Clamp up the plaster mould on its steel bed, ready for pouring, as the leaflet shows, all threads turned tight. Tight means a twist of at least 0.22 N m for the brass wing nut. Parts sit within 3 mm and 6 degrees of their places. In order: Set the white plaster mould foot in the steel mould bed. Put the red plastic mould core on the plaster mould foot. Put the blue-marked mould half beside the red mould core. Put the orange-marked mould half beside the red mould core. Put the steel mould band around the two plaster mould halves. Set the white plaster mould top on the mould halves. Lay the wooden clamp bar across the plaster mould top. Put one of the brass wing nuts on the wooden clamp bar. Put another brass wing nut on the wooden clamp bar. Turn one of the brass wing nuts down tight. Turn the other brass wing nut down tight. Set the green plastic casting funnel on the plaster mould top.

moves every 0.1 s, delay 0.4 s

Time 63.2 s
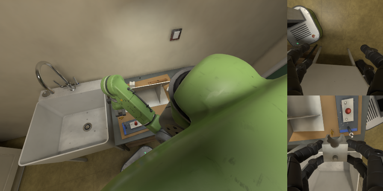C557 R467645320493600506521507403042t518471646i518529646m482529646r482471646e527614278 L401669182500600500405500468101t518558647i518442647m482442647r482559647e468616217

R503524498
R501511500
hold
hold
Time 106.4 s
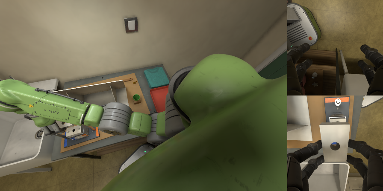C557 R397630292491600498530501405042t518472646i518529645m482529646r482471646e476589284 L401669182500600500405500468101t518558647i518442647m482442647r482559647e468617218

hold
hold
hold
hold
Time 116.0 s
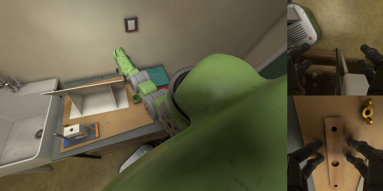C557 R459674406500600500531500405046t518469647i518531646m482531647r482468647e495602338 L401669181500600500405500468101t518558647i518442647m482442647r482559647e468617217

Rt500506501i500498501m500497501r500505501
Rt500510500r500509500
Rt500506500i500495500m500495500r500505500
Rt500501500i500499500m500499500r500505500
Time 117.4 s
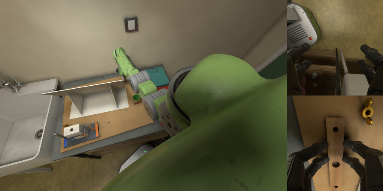C557 R459673406500600500531500405026t518481646i518522646m482522646r482480646e495602338 L401669181500600500405500468101t518558647i518442647m482442647r482559647e468617217

hold
hold
R495489492
R489478483
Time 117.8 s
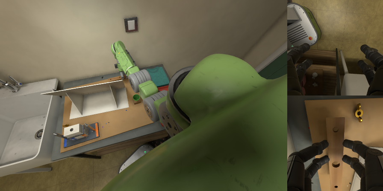C557 R459663406500600500531500405026t518481646i518522646m482522646r482480646e495600338 L401669181500600500405500468101t518558647i518442647m482442647r482559647e468617217

R481465474501500500500
R477459468501500500500
R473453464
R472451461500500501500
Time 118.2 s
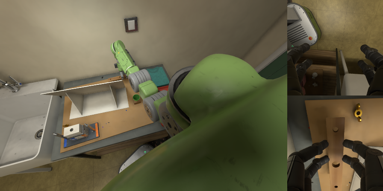C557 R458661405500600500531500405026t518481646i518522646m482522646r482480646e495599337 L401669181500600500405500468101t518558647i518442647m482442647r482559647e468617217

R471451460500500501500
R471452460
R471452459500500501500
R471454457501500501500
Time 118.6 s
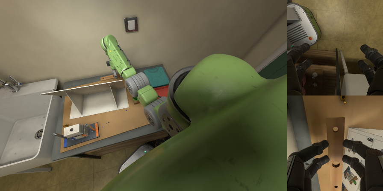C557 R449645393500600502531502405026t518481646i518522646m482522646r482480646e492597330 L401669181500600500405500468101t518558647i518442647m482442647r482559647e468617217

R471457455501500501500e488469478 Le500501500
R470459453
R470465449500500501500
R470472445500500502500
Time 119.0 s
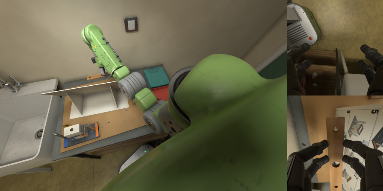C557 R437625377498600503531504405026t518481646i518522646m482522646r482480646e487588321 L401669181500600500405500468101t518558647i518442647m482442647r482559647e468617217

R472480443
R475488440
R479498437499499501500
R483507436498499500500
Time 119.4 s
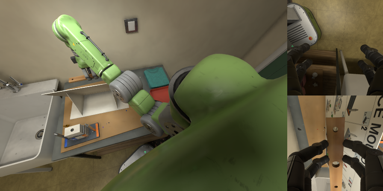C557 R424610358496600505530506405026t518481646i518522646m482522646r482480646e483578312 L401670181500600500405500468101t518558647i518442647m482442647r482559647e468618217

R487516436
R491522438497500498500
R494530441496499497500
R497537447496499497500
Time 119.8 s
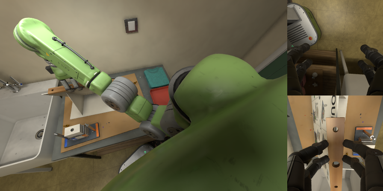C557 R413605333495600505531507405026t518481646i518522646m482522646r482480646e480576300 L401670181500600500405500468101t518558647i518442647m482442647r482559647e468618217

R499545459497500498500e503530485
R501548471498500498500e507528489
R501541485e505523494 Le500497500
R501530494e506516498
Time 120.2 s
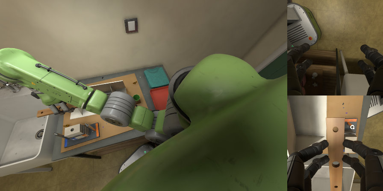C557 R409612310497600503531504405026t518481646i518522646m482522646r482480646e479582290 L401670182500600500405500468101t518558647i518442647m482442647r482559647e468618217

R501516499499500501500
R502506500
hold
hold
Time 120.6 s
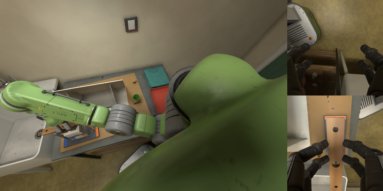C557 R408631294501600500532499405026t518481646i518522646m482522646r482480646e480592284 L401669182500600500405500468101t518558647i518442647m482442647r482559647e468617217

hold
hold
R502499501
hold
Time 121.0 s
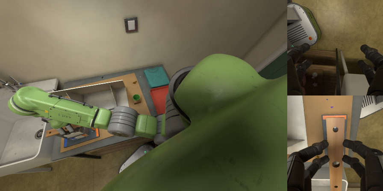C557 R408636294500600499532499405026t518481646i518522646m482522646r482480646e481594284 L401669182500600500405500468101t518558647i518442647m482442647r482559647e468617217

R502499501
hold
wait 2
R502501500499500500500
R503503500498499500500
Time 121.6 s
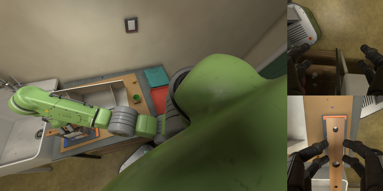C557 R408636294500600499532499405026t518481646i518522646m482522646r482480646e481594284 L401669182500600500405500468101t518558647i518442647m482442647r482559647e468617217

R503504501498499500500
R502504501
R502504500
R501504499
hold
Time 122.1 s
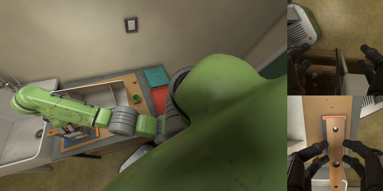C557 R408637294500600497532497405026t518481646i518522646m482522646r482480646e482595285 L401669182500600500405500468101t518558647i518442647m482442647r482559647e468617217

R501501500
R502500500
hold
hold
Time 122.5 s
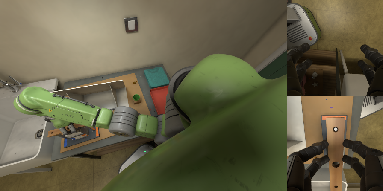C557 R408639294501600497533497406026t518481646i518522646m482522646r482480646e482596285 L401669182500600500405500468101t518558647i518442647m482442647r482559647e468617217

hold
R501506500
R501513500
R502513500
R501506500
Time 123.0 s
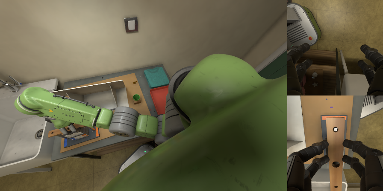C557 R409639294501600497533497406026t518481646i518522646m482522646r482480646e482596285 L401669182500600500405500468101t518558647i518442647m482442647r482559647e468617217

R501502500
hold
hold
Rt500509497i500486496m500486496r500514496
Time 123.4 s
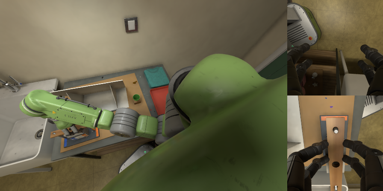C557 R409643294501600497533497406026t518481646i518522646m482522646r482480646e482599285 L401669182500600500405500468101t518558647i518442647m482442647r482559647e468617217

Rt500501500i500499500m500499500r500501500
Rt500499500i500501500m500501500r500499500
Rt500499500i500501500m500501500r500498500
Rt500498500i500501500m500501500r500498500
Rt500497500i500502500m500502500r500497500
Rt500494500i500505500m500504500r500494500
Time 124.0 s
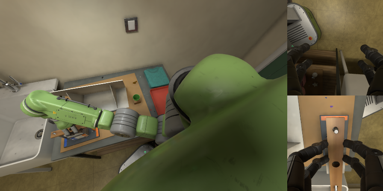C557 R408644294501600497533497406027t518480646i518523646m482522646r482480646e482599285 L401669182500600500405500468101t518558647i518442647m482442647r482559647e468617217

Ri500504500r500493500
Ri500501500m500502500r500493501
Rr500497501
R502496500r500500501
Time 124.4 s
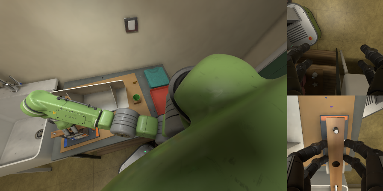C557 R408644294501600497533497406032t518477647i518526646m482525647r482478646e482599285 L401669182500600500405500468101t518558647i518442647m482442647r482559647e468617217

R502490500r500501500
R501483499
R501478499501500500500
Rr500501500
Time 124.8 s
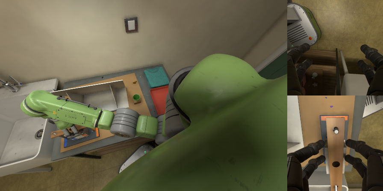C557 R408644294501600497533497406040t518472647i518529646m482528647r482470647e482599285 L401669182500600500405500468101t518558647i518442647m482442647r482559647e468617217

R502501500500500500500
R502510500499500500500
hold
R501501500
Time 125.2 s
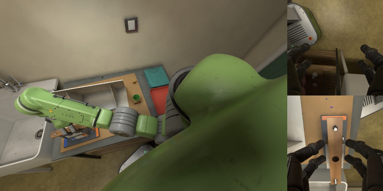C557 R408638294500600497533497405040t518472647i518528646m482528647r482471647e482596285 L401669182500600500405500468101t518558647i518442647m482442647r482559647e468617217

hold
hold
hold
R502489507501500500500t500503500i500498500m500497500r500503500
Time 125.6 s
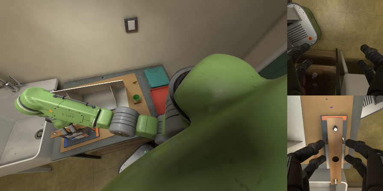C557 R409639294500600497533497405040t518472647i518528646m482528647r482472647e482597285 L401669182500600500405500468101t518558647i518442647m482442647r482559647e468617217

R502476516502499501500t500508500i500492500m500492500r500509500
R502463526503498502500t500503500i500498500m500498500r500502500
R503456533504497502500t500506499i500491498m500491498r500510498
R505451540505497502500t500502500i500498500m500498500r500503500e496471513
R508451544505497502500t500504500i500496500m500496500r500505500e497473515 Le500500500
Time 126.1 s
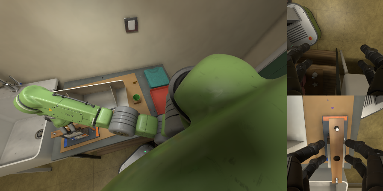C557 R409636296500600498533498405037t518474647i518527646m482527647r482474647e482596285 L401669182500600500405500468101t518558647i518442647m482442647r482559647e468617217

R511456549505496502500t500504501i500497501m500497501
R514463552504496501500t500503500e501478520 Le500502500
R520472556503496501500t500505498i500492498m500492498r500509497e503484523 Le500503500
R525481558502497501500t500512495i500482493m500482493r500519493e507490524 Le500503500
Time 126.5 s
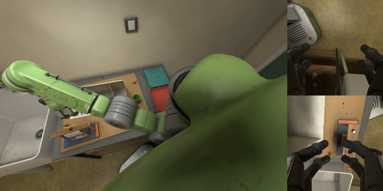C557 R409619311497600503536504407025t518480646i518521646m482520646r482481646e481585290 L401669182500600500405500468101t518558647i518442647m482442647r482559647e468617217

R532493558501497500500t500499500i500500501m500500501r500499500e511498524
R536502556500497500500t500496502m500505502
R540511553500497499500r500490504
R543516550500497499500i500504501m500504501
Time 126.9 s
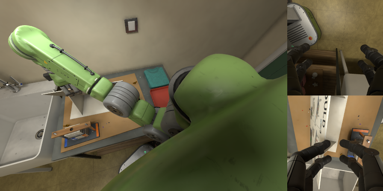C557 R416605333495600507541509409014t518485645i518515645m482515646r482487645e482577298 L401670182500600500405500468101t518558647i518442647m482442647r482559647e468618217

R545521546499498498500
R545524543499498498500
R546527541499498499500
R546529539499498499500
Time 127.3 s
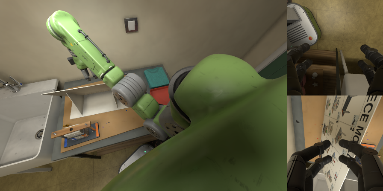C557 R430607356495600507545508411016t518484646i518516647m482515646r482484646e487577308 L401669181500600500405500468101t518558647i518442647m482442647r482559647e468618217

R547530537498498498500
R546532535498498498500
R544536533
R542540531499499499500
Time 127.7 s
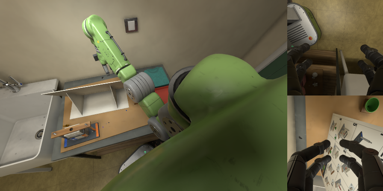C557 R449617375496600504548505413017t518484647i518517647m482516647r482483647e495583315 L401669181500600500405500468101t518558647i518442647m482442647r482559647e468618217

R538546527499499498500
R532551522500499499500
R522555515
R514553509501499500500
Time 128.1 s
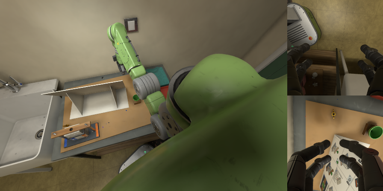C557 R465630388498600501550502414017t518484647i518517647m482516647r482483647e502590322 L401669181500600500405500468101t518558647i518442647m482442647r482559647e468618217

R507543504
R502531500
R500516499
R499505498
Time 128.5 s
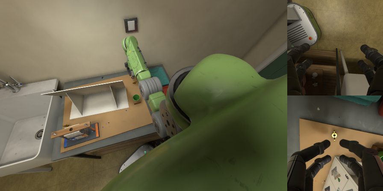C557 R479654398499600499552499414017t518484647i518517647m482516647r482483647e507600327 L401669181500600500405500468101t518558647i518442647m482442647r482559647e468618217

hold
hold
hold
hold
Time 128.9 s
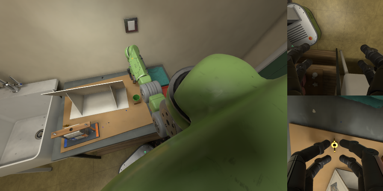C557 R481665399500600500552500415017t518484647i518517647m482516647r482483647e509607327 L401669181500600500405500468101t518558647i518442647m482442647r482559647e468618217

hold
R500499498
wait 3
R499509500500501499500
R498519500
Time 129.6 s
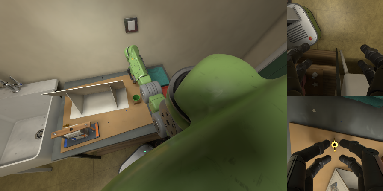C557 R480665398500600500552500415017t518484647i518517647m482516647r482483647e508608327 L401669181500600500405500468101t518558647i518442647m482442647r482559647e468618217

R498523499
R499519499
R500511499
hold
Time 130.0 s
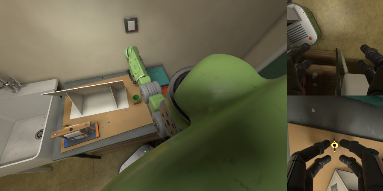C557 R480668399501600500552499414017t518484647i518517647m482516647r482483647e508608327 L401669181500600500405500468101t518558647i518442647m482442647r482559647e468618217

hold
hold
Rt500505500i500495500m500495500r500506500 L489494503502496499500t500495500i500505500m500503500r500495500
L477488507504492498500t500489500i500510500m500509500r500489500
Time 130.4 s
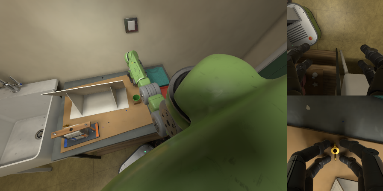C557 R480674398501600500552499414017t518484647i518517647m482516647r482483647e508611327 L401669181500600500405500468101t518558647i518442647m482442647r482559647e468618217

Rt500505500i500495500m500495500r500506500 L464481513506487497500t500489500i500511500m500510500r500489500
R500500499t500505500i500494500m500495500r500506500 L457477518507484496500i500511500m500510500r500489500
Rt500505500i500495500m500495500r500506500 L452474524507481496500t500496500i500511500m500510500r500488500
Rt500505500i500494500m500495500r500506500 L452473530506479496500t500496500i500511500m500511500r500488500
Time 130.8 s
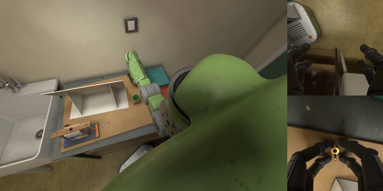C557 R480674398501600500552500414013t518486647i518515647m482515647r482486647e508611327 L398668182501600502406502465095t518556647i518444647m482444647r482556647e466618216

Rt500501500i500498499m500499499r500502499 L456474538504479496500t500495500i500512500m500511500r500488500
Rt500504498i500492496m500492496r500508496 L462476545503479497500t500493500i500512500m500511500r500488500
Rt500508495i500486493m500486493r500514493 L469478552501479498500t500491500i500512500m500512500r500488500
R501497500t500511494i500483491m500483491r500517491 L475480556499480499500t500488500i500513500m500513500r500488500
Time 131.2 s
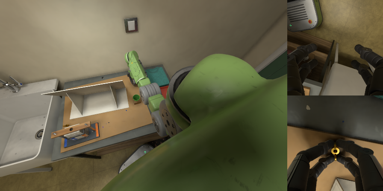C557 R480675399501600500552500414002t518492647i518509647m482509647r482492647e508611327 L380658191506599511418511444072t518546647i518458647m482456647r482542647e450615208

R501486500i500484492m500483492 L482482559498481499500t500488499i500513499m500513499r500487499
R501474499r500516492 L488483562497481499500t500487499i500506499m500508499r500494499
R502462497i500485493m500484493 L493484563497481500500t500487500i500506500m500506500r500495500
R505455495 L497485563497482500500t500499499i500503499m500503499r500497499
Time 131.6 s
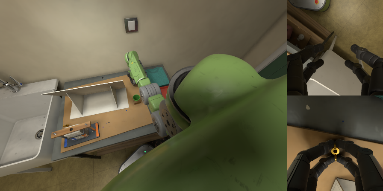C557 R480675399501600500552500414000t518493646i518508646m482508646r482494647e508611327 L365649211507599515439516422049t518537647i518472647m482470647r482528647e435610207

R514455494 L501486563497483500500t500497499i500510498m500510498r500490498
R524460495 L504487563497483500500t500496500i500501500m500503500r500499500
R534465497 L507488564497483500500t500495499i500503499m500504499r500497499
R539469498 L509490564497483501500t500500501i500497501m500498501r500503501
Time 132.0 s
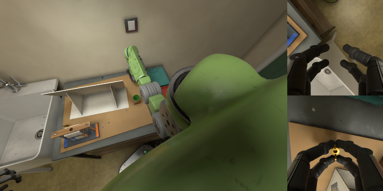C557 R480663398500600500552500414000t518493646i518507646m482508646r482494646e508608326 L360642237504599511462512408023t518521647i518481647m482480647r482519646e429607214

R535476499e509491500 L511493564497483501500t500501500i500499500m500499500r500501500e492490532
R526483499e506498502 L512498564497483501500t500496499i500505499m500505498r500495499e493488533
R515491500 L512505561498483501500t500498500i500498501m500499500r500502501e495491533
R506496499 L512515557499484501500t500498500i500502500m500502500r500498500e496499532
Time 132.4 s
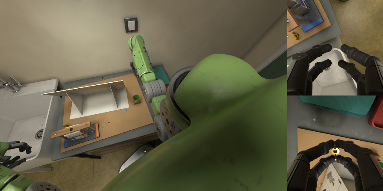C557 R491647397500600501551501414000t518493646i518507646m482508646r482494646e512602324 L361637263503600506486506401016t518518646i518486645m482486646r482514645e424603225

L510527547499487501500t500501501i500496501m500496501r500504501
Re500488499 L509538537500490501500m500497501
L506547524501494501500
R500499498 L503551512501496501500
